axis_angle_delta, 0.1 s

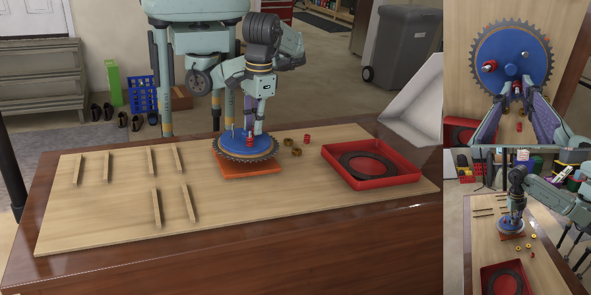R 728 34 102, 0 0 -100, -99 -17 0, 17. Base. Camera 1520 -257 520, -84 21 -50, 24 97 1

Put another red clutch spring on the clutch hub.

position: 0.0 0.0 0.0; gripper: 2.9
base: 0.0 0.0 0.0
